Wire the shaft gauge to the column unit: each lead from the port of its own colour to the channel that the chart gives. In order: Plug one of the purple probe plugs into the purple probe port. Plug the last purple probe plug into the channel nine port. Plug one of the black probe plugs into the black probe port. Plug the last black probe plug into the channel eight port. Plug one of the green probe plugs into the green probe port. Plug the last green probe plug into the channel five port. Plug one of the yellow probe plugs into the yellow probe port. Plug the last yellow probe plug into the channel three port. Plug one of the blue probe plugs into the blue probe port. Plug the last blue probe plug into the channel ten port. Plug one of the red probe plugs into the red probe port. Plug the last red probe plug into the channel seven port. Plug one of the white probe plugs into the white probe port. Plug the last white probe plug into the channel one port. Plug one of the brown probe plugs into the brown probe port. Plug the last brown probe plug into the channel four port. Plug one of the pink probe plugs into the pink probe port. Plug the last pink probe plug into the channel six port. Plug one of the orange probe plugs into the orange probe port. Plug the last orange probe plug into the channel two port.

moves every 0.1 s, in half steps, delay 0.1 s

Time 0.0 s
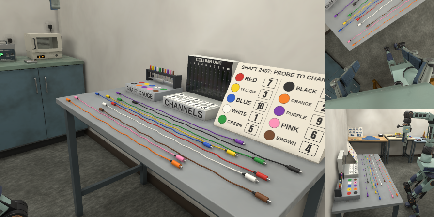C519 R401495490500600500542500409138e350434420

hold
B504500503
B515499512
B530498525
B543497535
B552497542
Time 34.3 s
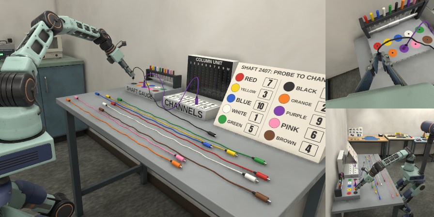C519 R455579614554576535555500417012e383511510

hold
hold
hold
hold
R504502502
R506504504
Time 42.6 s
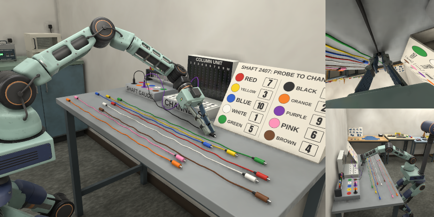C519 R547600466543564436583500556014e442515489

hold
hold
hold
hold
R496486506
R491460509502500500500
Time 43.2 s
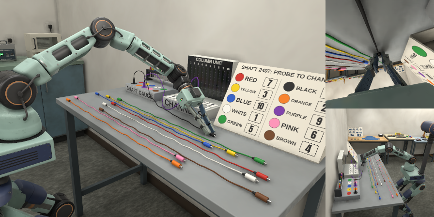C519 R547600466543564436583500556013e442515489

R485418517508504499500
R480392522514510499500
R478394526528518500500
R476406526540526499500
R472422530546528498500
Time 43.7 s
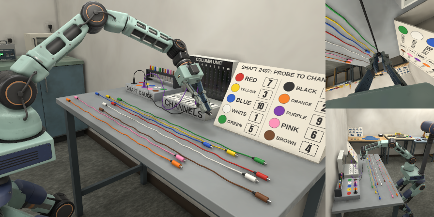C519 R542577472538573444587491548013e437502483

R467436534548530498500
R463450539548530498500
R458462545548530498500e472460468
R454476551548530498500
R452486552548530498500
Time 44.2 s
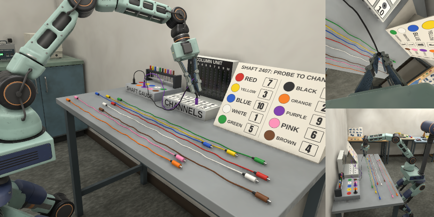C519 R531561484528593476596473510013e430487469

R456494555548528498500
R459498559546528498500
R467502564546530498500
R477502566548528498500
R492502570548528498500
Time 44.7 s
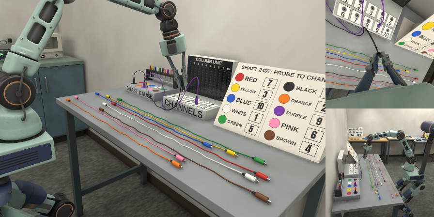C519 R521561499528596508593474475013e422479462

R507500569548528498500
R520504572548528498500
R531506569546528496500
R540528573544526496500
R544552578538524497500
